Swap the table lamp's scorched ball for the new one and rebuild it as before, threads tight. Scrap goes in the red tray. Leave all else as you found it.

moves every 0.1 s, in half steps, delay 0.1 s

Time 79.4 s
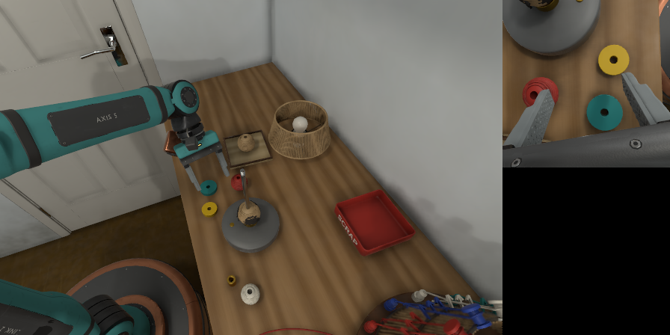C550 R470647359528587460414504450076

R589454416498500486500
R576460426498500488500
R557470445499500490500
R535480464
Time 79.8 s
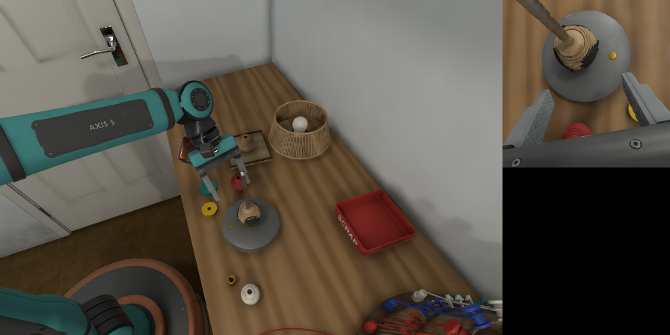C550 R485640346534585460414510450076

hold
hold
hold
R500498498
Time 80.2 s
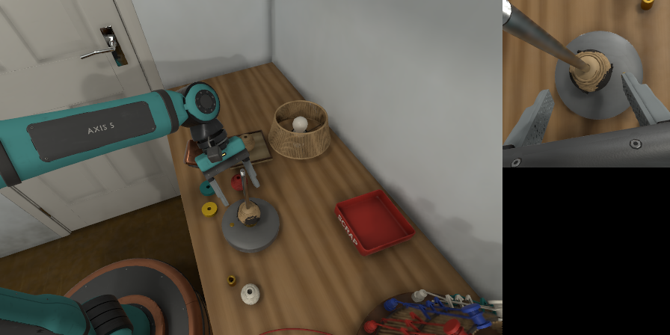C550 R488638343536584459414512450076

hold
R499500496
R502508490
R508520483
R514542472
R517558465
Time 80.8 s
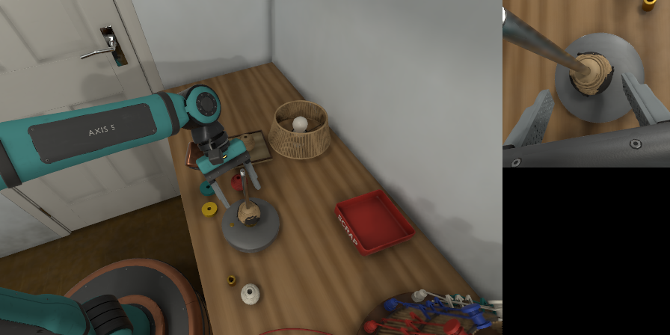C550 R489641341536584459414512450076

R516560469
R509548478
R504528487
hold
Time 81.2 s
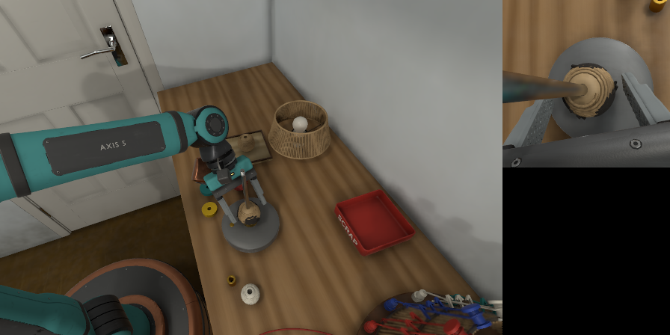C550 R492650337536584459414512450076

hold
R498498500
R498498500
hold
R498498498500500498476
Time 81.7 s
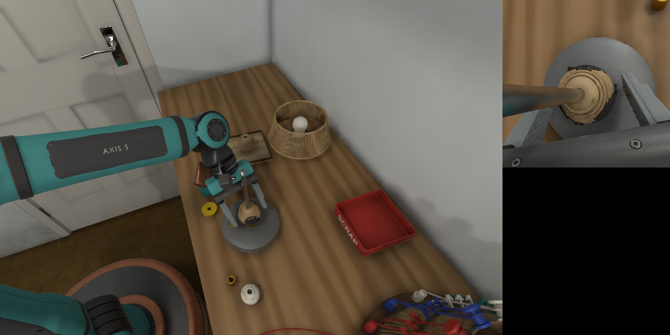C550 R492651336536584459414512450076

hold
hold
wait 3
R498490498
R498476498
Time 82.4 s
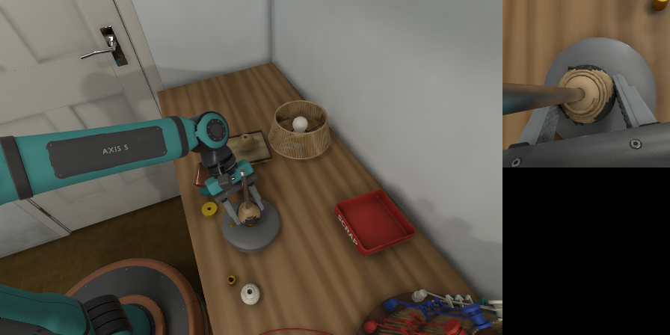C550 R492651336536584459415512450057

R498446500
R500414500
R500386498
R500368498
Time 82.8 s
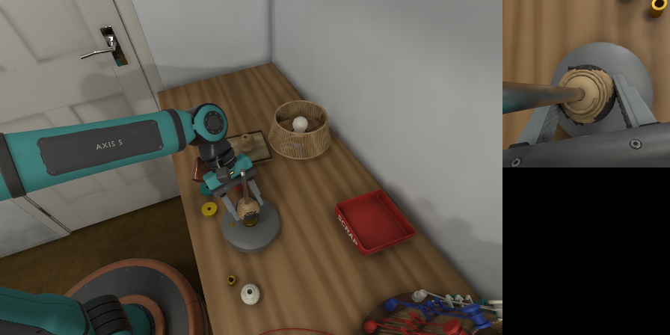C550 R492639336536584459415512450057

R498362498
R498358498500500500500
R498358498
R498358498
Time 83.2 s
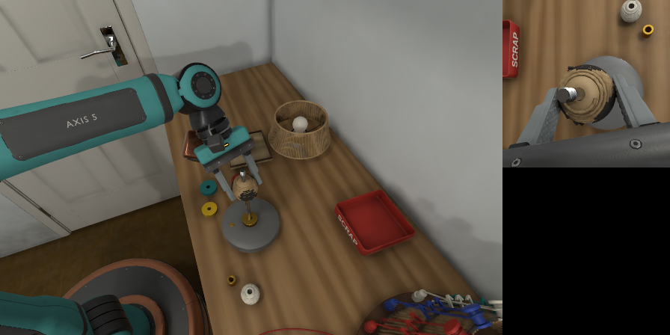C550 R492616336536584460415512450057

R504368499
R510384499
R532418497
R562460497
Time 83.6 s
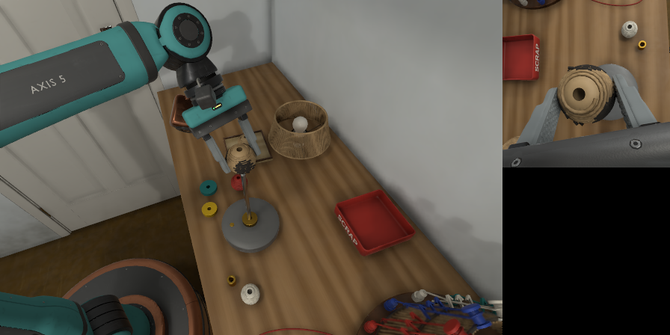C550 R493597336536584460415512450057

R592502496
R613534496
R620554494
R618564495
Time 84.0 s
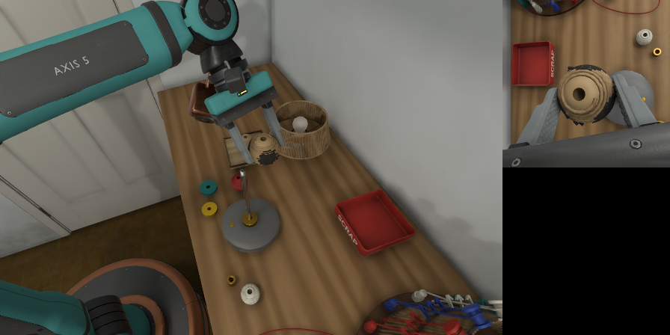C550 R511599336535584459414512450057

R617572495
R615574495
R615576495
R615578495
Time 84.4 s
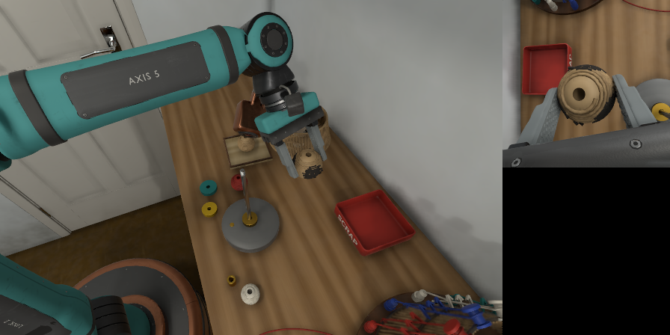C550 R532611335536584459414512450057

R615578495
R615578495
R614578493
R610580494
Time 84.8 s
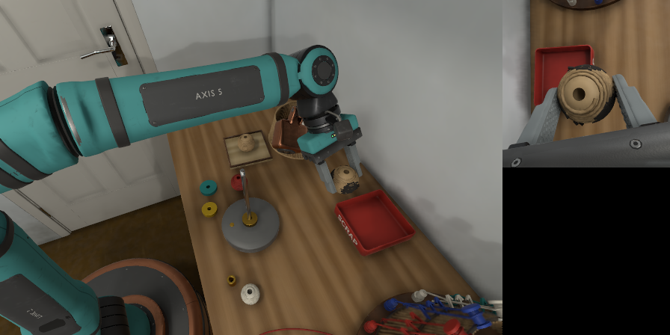C550 R552625335536584459414512450057

R598586494
R576596497
R548594497
R522576499
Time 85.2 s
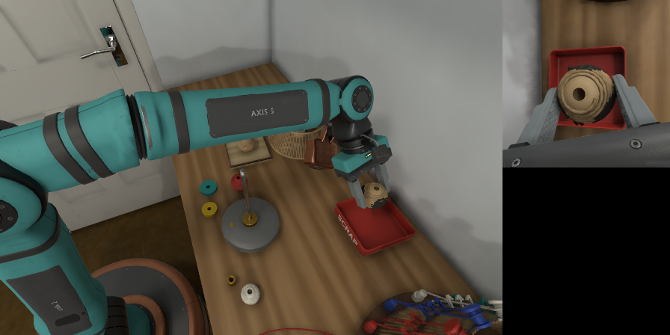C550 R565639335536584459414512450057

R506548499
R500522498
hold
hold
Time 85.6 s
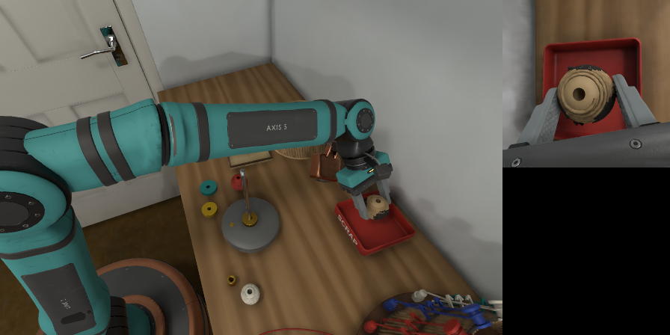C550 R567648335536584459415512450057

hold
R500508500
R500522498
R502542498
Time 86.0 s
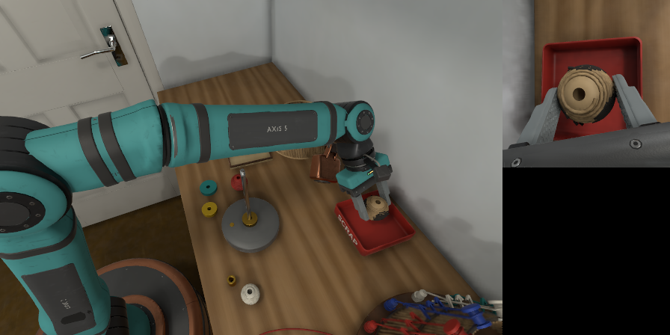C550 R568650335536584459415512450057

R504552497
R504548497
R502538498
R500526498
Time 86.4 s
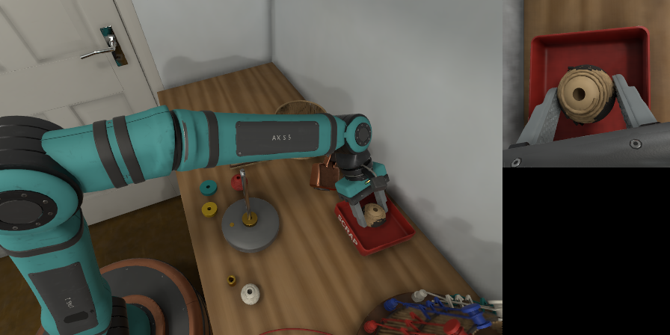C550 R568659334536584459414512450057

R498520498502500500500
hold
R498504498
hold
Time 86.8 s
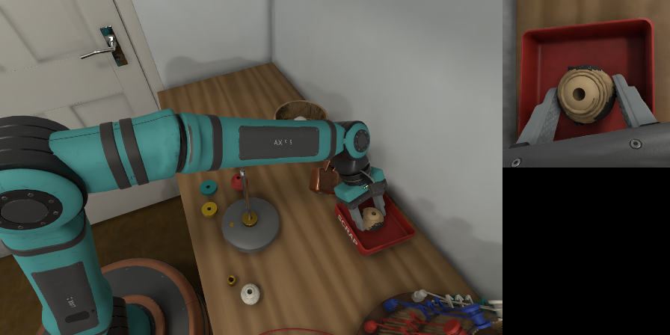C550 R568661334536584460415513450057

hold
R498498498500500500519
hold
hold
hold
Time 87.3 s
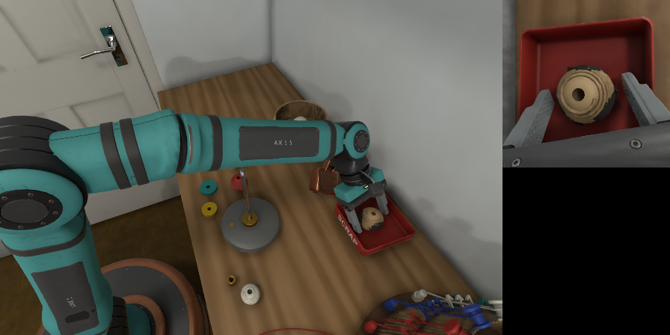C550 R568661334536584460415513450076

R500488498
R500474498
R500448498
R498416498
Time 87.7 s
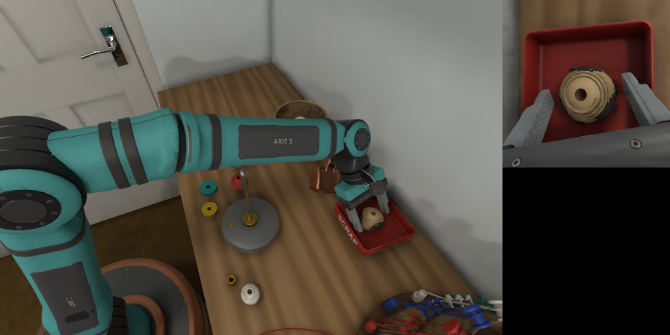C550 R568656334536584460415512450076

R489396508
R473394520
R450416542
R426446563
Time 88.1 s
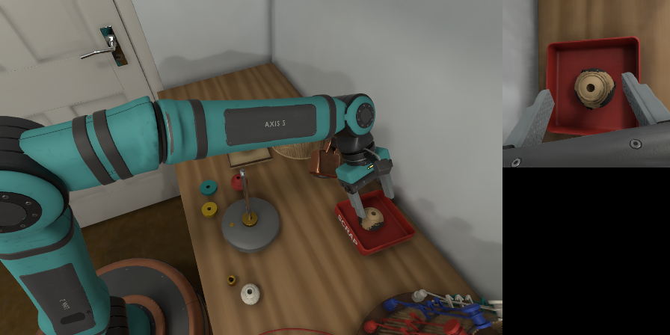C550 R563640339536584460415513450076

R409472580
R400488588
R396494590
R396498590
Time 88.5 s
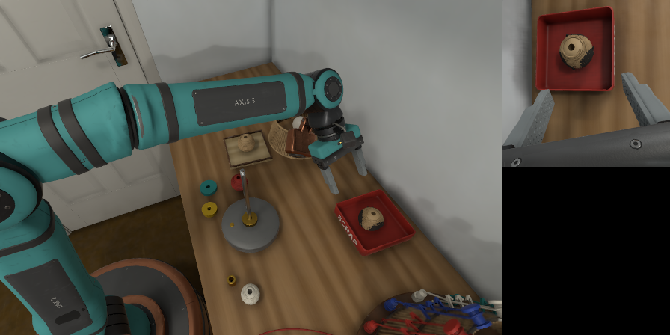C550 R546638354536584460415513450076

R396496590
R396498590
R396496590
R396496590
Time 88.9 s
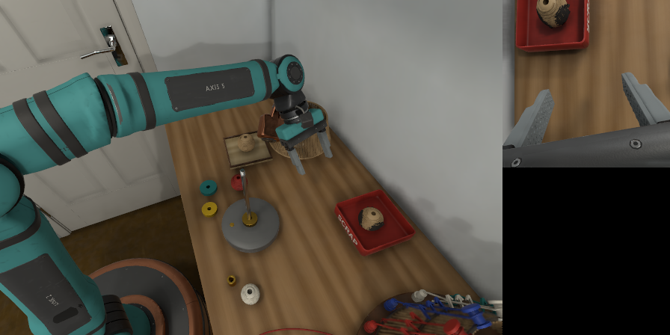C550 R531638368537584460415513450076

R396496590
R396498590
R396498590
R394498590
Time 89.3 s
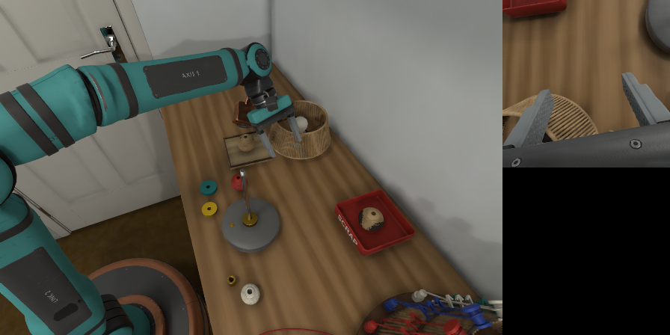C550 R513637383536584460415513450076

R396498590
R396498590
R405512583
R419534571
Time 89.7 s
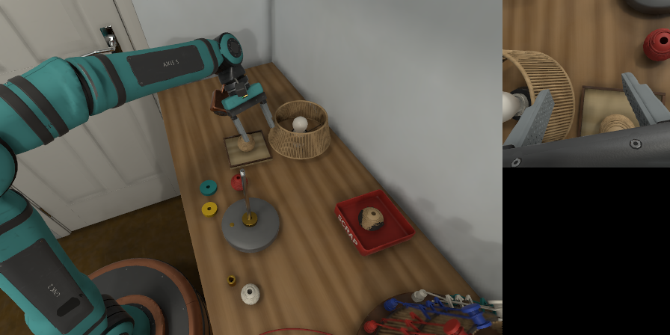C550 R496637399537584460415513450076

R443550549
R468552527
R485540510
hold
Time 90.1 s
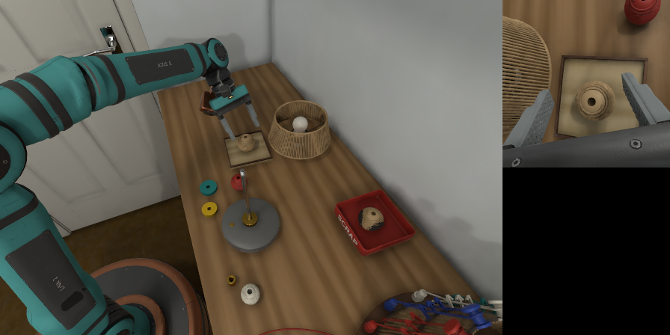C550 R489646405536584460415513450076

hold
hold
hold
R499506506
R498518512
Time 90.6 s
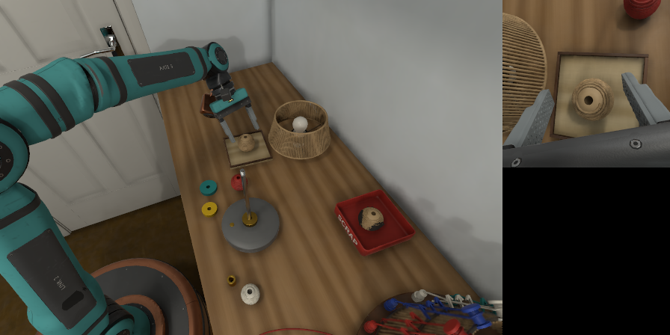C550 R488647405536584460415513450076

R498542514
R499560508
R498560502
R498548498
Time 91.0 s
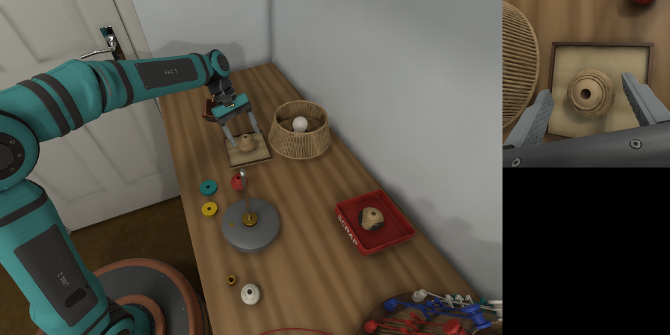C550 R488656408536584460414513450076

R497528496
hold
hold
hold
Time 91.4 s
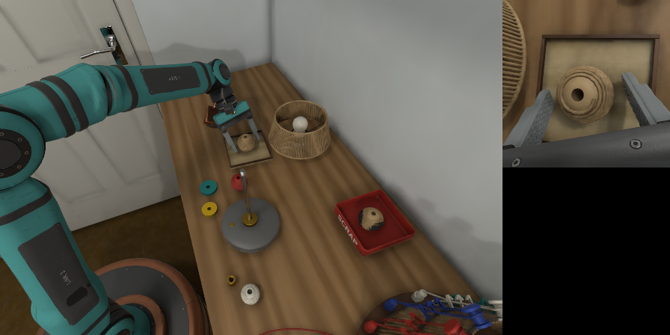C550 R488660407536584460415513450076

hold
hold
hold
R500496498
hold
hold
R498496498500502500475
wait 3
